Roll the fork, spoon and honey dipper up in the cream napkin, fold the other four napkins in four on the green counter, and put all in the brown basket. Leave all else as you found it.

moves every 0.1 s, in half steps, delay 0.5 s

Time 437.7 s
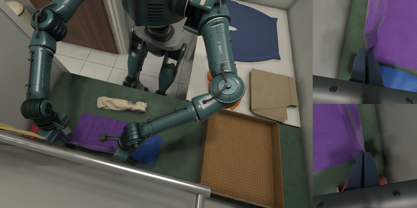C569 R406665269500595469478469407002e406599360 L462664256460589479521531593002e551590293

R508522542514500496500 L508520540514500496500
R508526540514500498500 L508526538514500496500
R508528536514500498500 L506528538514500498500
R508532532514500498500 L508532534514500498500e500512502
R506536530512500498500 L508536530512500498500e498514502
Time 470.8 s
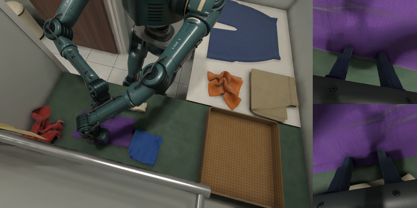C569 R442687301496596471401500514039e399620374 L437685269497599484599500484039e501604311

L498504500
L500506498
R498508502502500500496 L500506498500500500497
L500508500
hold
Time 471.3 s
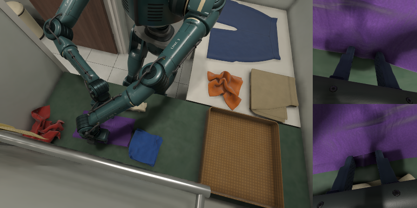C569 R442687301496596471401500514035e399620374 L437686269498599484599500484034e500605311

hold
R500508502500500500495 L500506500500500500495
hold
L502508500
hold
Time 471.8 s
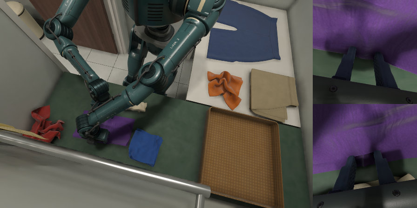C569 R442687301496596471401500514031e399620374 L437686269497599484599500484031e499606312

R500508502502500500496 L502508500502500500496
hold
hold
L502506500
R500510502502500498496 L502506500500500498496
L502508500
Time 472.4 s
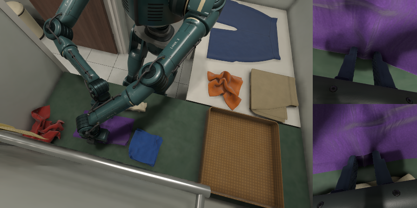C569 R442687301496595470401500514023e399620375 L436686269497599484599500484023e500606312

R498508502
hold
R500508502502500500496 L500508500500500500496
hold
R500508502
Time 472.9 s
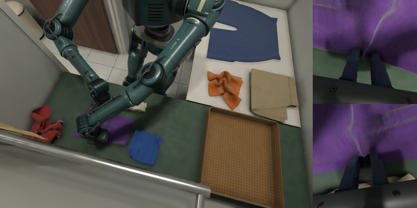C569 R442687301496596471401500514019e399620375 L436686269497599484599500484019e499606312

hold
R500510502500500500496 L502506502500500500495
hold
L500508500
R500508502
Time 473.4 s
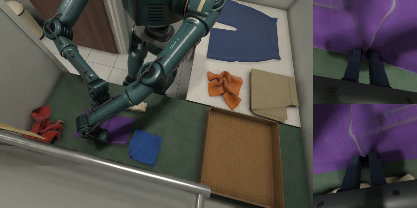C569 R442687301496596471401500514015e399620375 L436686269497599484599500483015e499606312

R500508504502500500494 L500508502500498500495
R502508504502500500494 L500508502500498500495
hold
R500510502
hold
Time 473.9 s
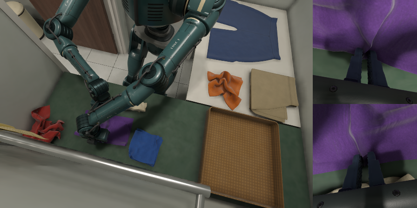C569 R442687301496595470401500514012e399620375 L436686269497599484599500483011e500606312

hold
R500508502
hold
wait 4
R500510502
hold
